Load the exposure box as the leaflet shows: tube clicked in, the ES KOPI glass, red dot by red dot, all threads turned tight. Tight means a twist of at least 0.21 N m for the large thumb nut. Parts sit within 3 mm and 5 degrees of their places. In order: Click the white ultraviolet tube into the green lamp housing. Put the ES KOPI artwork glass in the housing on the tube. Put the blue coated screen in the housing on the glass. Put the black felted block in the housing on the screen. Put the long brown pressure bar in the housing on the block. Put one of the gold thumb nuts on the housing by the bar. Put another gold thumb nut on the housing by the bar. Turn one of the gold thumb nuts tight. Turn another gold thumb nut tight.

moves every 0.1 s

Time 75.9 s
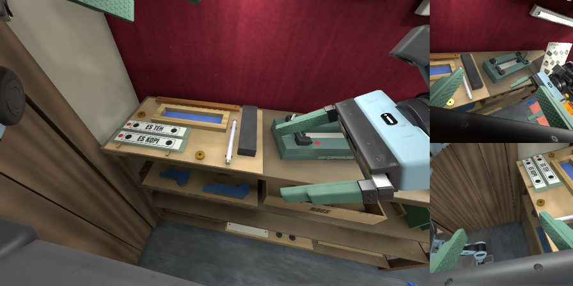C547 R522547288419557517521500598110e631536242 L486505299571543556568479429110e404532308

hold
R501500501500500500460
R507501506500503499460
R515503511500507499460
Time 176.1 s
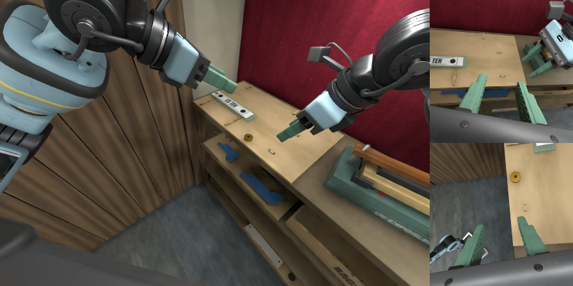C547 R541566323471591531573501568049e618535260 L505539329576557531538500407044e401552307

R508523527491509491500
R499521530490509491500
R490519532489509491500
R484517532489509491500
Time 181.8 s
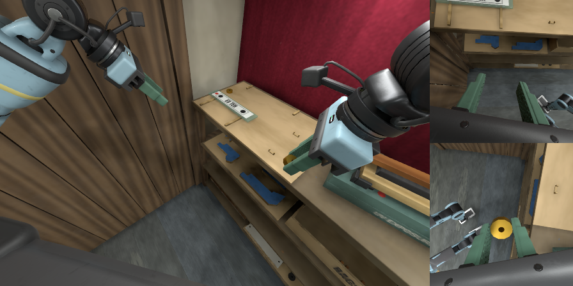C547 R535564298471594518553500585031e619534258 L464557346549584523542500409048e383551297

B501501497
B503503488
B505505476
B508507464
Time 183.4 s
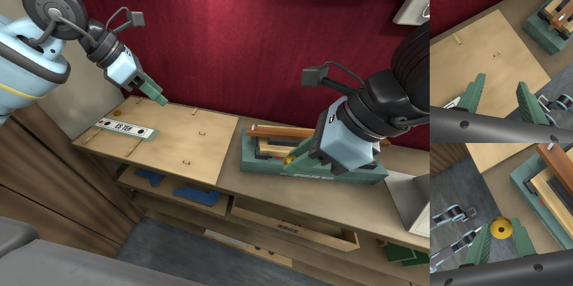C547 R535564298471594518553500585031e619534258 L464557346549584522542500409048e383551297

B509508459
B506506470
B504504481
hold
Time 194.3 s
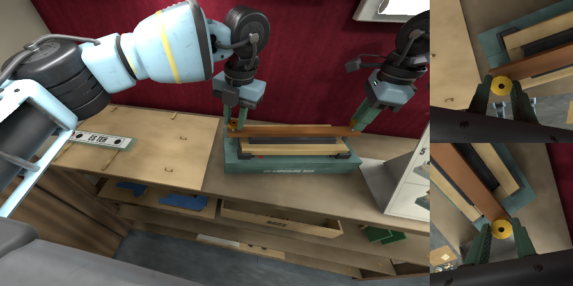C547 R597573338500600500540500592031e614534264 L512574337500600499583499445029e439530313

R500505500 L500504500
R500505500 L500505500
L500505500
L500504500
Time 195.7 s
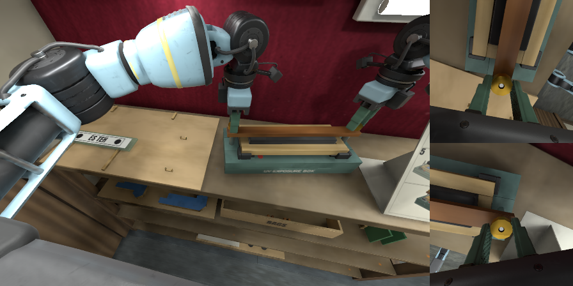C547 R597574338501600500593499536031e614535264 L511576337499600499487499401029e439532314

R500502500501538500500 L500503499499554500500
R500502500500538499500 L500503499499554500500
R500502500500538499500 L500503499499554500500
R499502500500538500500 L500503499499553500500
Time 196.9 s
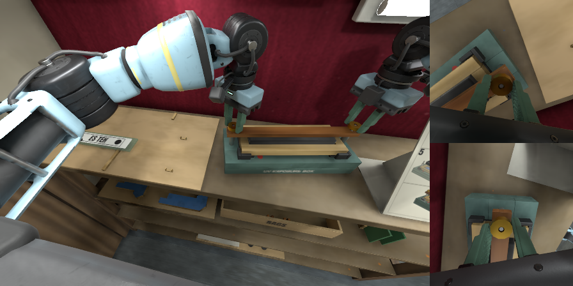C547 R597575338501600500530500405032e614536264 L512576337500600500434500575031e439535314

R500501501500507500500 L500501500499510500500
R500499500500482500500 L500500500500483500500
R500500500500460500500 L500500500500462500500
R501500500500451500500 L500500500500453501500
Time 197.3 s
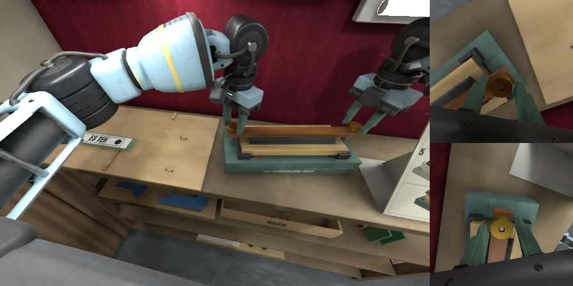C547 R597575338501600500545500411040e614536264 L512577337500600499428501569040e439536314

R500500500500450500500 L500500500500452501500e501497500
R500500500500449500500e501497499 L500500499500452500500
R500500500499449500500 L500500500501451500500
R500498500500450500500 L500499500501451500500
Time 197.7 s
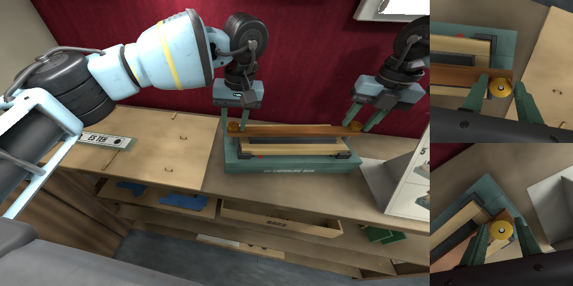C547 R597574338501600501594500466040e614535264 L511576337500600499400500503040e439534314

R500501500499450500500 L500501500500452500500
R501500500499450500500 L500500500500452500500
R499501500499449500500 L500500500500452500500
R500501500500449500500 L500500500500452500500
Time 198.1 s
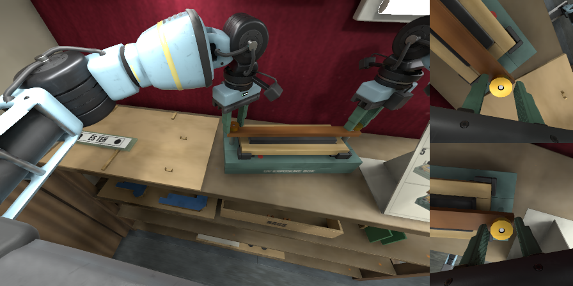C547 R597574338501600500591499541040e614535264 L511576337500600499423499436040e439534314

R500500500500450500500 L500500500500452501500
R500500500499450500500 L500500500500452501500
R500500500499449500500 L500500500500451500500e500495500
R500500500499450501500 L500501500501451500500
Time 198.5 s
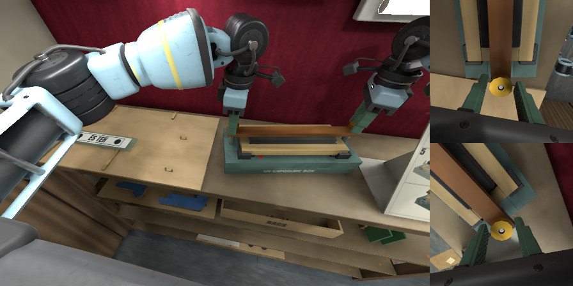C547 R596574338501600500538499593040e614535264 L511576337500600498486498401040e439533314

R500499500500450501500 L500500500501452500500
R500500500500449500500e501497498 L500500500500452500500
R500500500499450500500 L500500500500452500500
R500500500499450500500 L500500500500452501500
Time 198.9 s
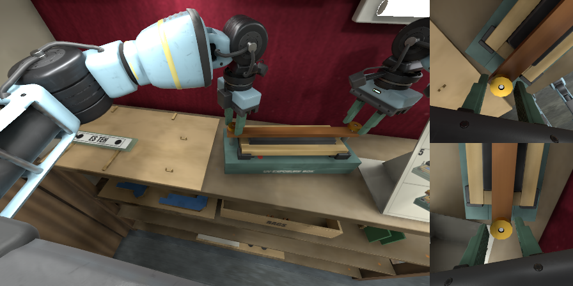C547 R597575338501600501464500593040e614535264 L512577337500600499555499417040e439532314

R500501500499449500500 L500501500500452501500
R501500500500449500500 L500499500501451500500
R500500500500453500500 L500499500501455500500
R500500500500471500500 L500500500500472500500
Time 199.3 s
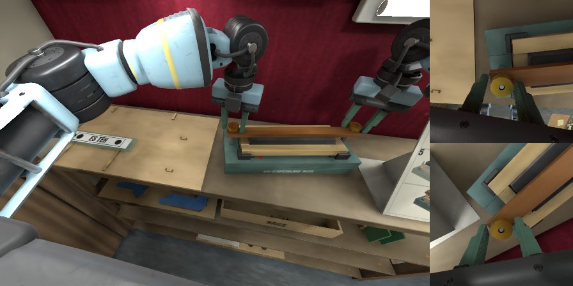C547 R597575338501600501414500551040e615536264 L511577337500600499594500466040e439531314

hold
hold
L500500500500500500500
hold
hold
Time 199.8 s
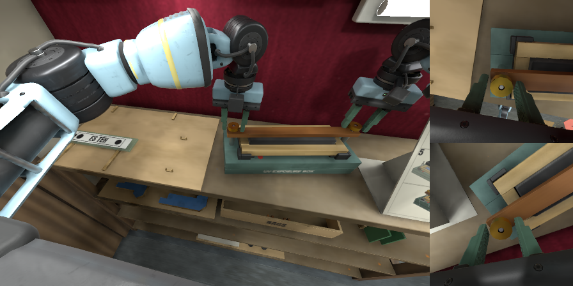C547 R597575338501600501407500536040e615536264 L512577337500600499598500482040e439531314

R500500500500500500480 L500500500500501500480
R500500500500504500500 L500500500500504500500
R500500500500521500500 L500500500500520500500
R499500500500539500500 L500500500500538500500
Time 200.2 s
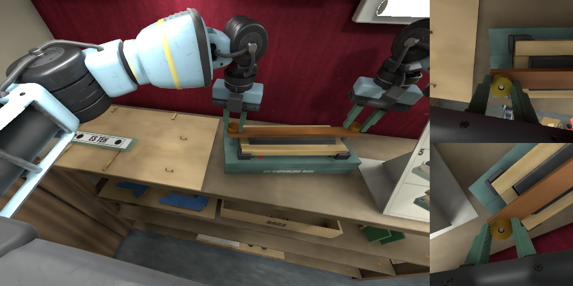C547 R597575338501600501412500548031e614536264 L512577337500600499595500469030e439532314

R499500500500548500500 L500500500500546500500
R499500500501550500500 L500500500499548500500
R499500500501550500500 L500500500499548500500
R499500500501550500500e500497501 L500500500500548499500
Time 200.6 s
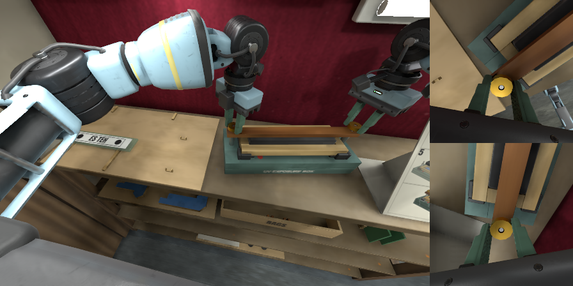C547 R597575338501600500468500595031e614536264 L511577337499600499552500415030e439533314

R499500500501550500500 L500500500499548499500
R499500500501550500500 L500500500499548500500
R499500501501551500500 L500500500499548500500
R499500501501550500500 L500500500499548499500
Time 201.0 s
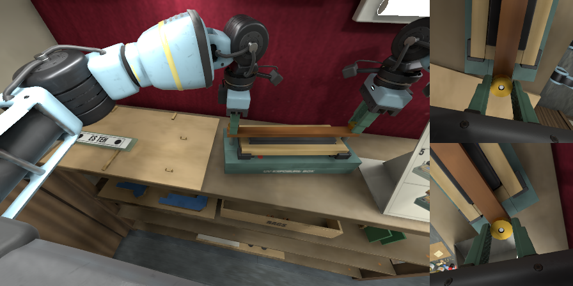C547 R597575338501600500542500591031e614535264 L511577337499600499482499402030e439533314

R499500501502550499500 L500500499499549499500
R499500501502550499500 L500500499499549500500
R499500501501550499500 L500500499499548500500
R499500501501550499500e500497500 L500500499499548500500
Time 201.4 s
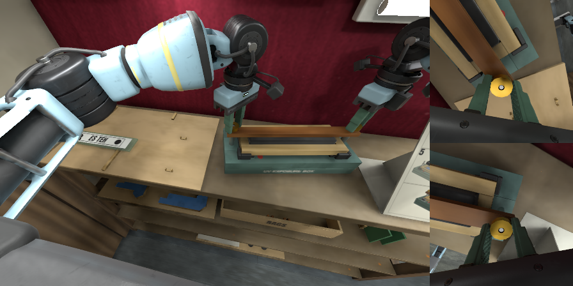C547 R597575338500600500593500538031e614536264 L511577337500600499421499438030e439534314

R499500501502551499500 L500500499500548500500e500499500
R500500501501551499500 L500500499500548500500
R500500501501550499500 L500500499499548500500
R500500501501550499500 L500500499499548500500
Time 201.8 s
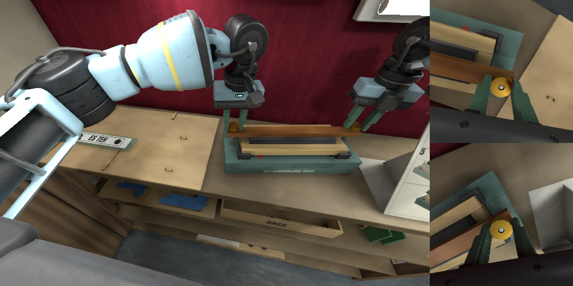C547 R597575338500600500593500463031e614535264 L512577337500600499400500506030e439534314

R500500501501550499500 L500500499499549500500
R500500501501550499500 L499500499499549500500
R500500501501550499500 L499500499499548500500
R500500501500547499510 L499500499499545500510
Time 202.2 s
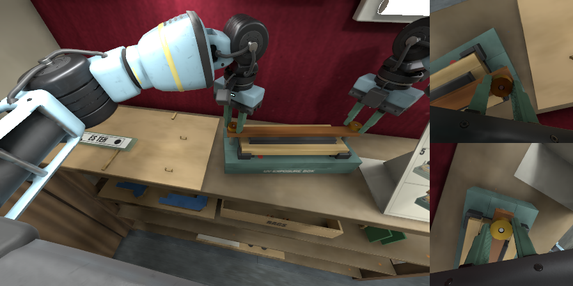C547 R597575338500600500542500409031e614535264 L512577337500600499430500571030e439535314

R500500501500530500500 L499500499499529500500
R500500500501509500500 L500500500500508500500
R501500499500482500500 L500500500500483500500
R500500500500460500500 L500500500500462500500
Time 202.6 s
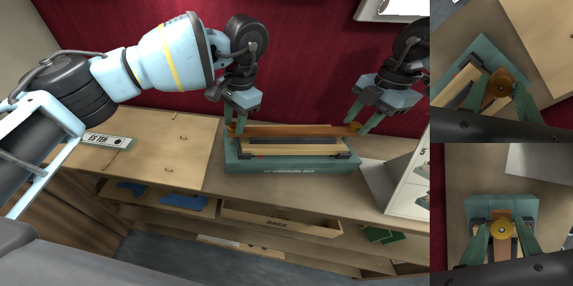C547 R597575338500600500528500404041e614535264 L512577337500600499441501581040e439535314

R499500500500451500500 L500500500500453500500
R500500500500450500500 L500501500500452500500
R501500500499450500500 L500500500500452501500
R500500500499449500500 L500500500500451501500e499495499
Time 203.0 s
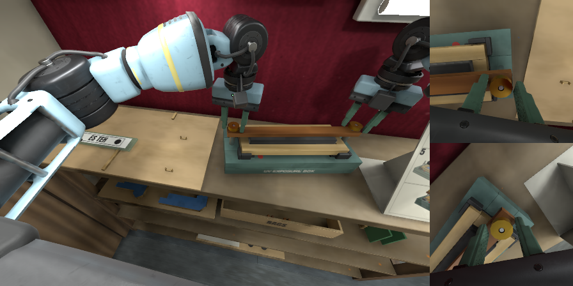C547 R597575338500600500586500449041e614536264 L511577337499600499402500522040e440535314

R500500500500449500500 L500500500501451500500
R500500500500450500500 L500500500501452500500
R500500500500450500500 L500500500500452500500
R500500500499449500500 L500500500500452500500
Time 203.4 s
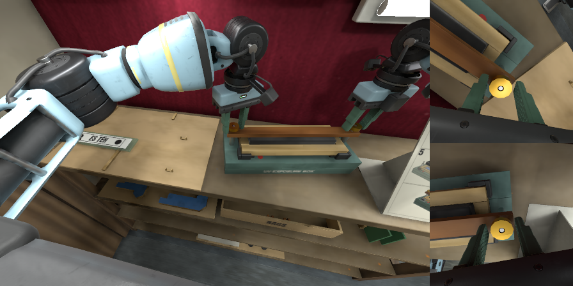C547 R597575338501600501597499523041e614536264 L512577337500600499413499451040e439534314

R500500500499450500500 L500500500500452500500
R500500500499450500500 L500500500500452500500
R500500500500449500500 L500500500500451501500
R500500500500449501500 L500500500500451501500
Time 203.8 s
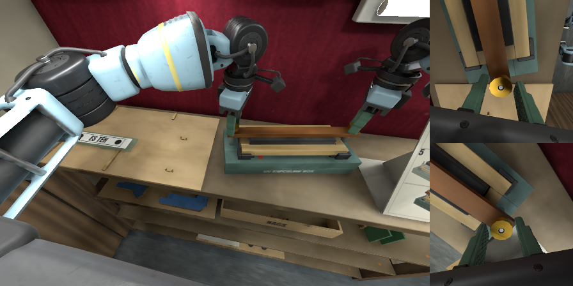C547 R597575338501600501554499584041e614536264 L512577337500600499468498405040e439534314

R500500500499450501500 L500500500501452500500
R500500500499450500500e500496499 L500500500501452500500
R499500500500450500500 L500500500500452500500e501494500
R500499500500450500500 L500500500500452500500
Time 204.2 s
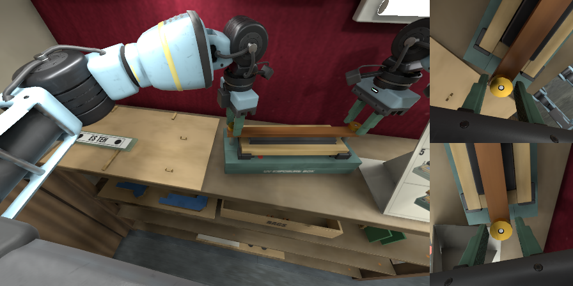C547 R597575338501600501482499598041e615535264 L512577337500600499539499408040e439532314

R500500500499449500500 L500499500500452500500
R500500500499449500500 L500500500500451501500
R500501500499450500500 L500500501500451501500
R501500500500453500500 L500500500500455500500
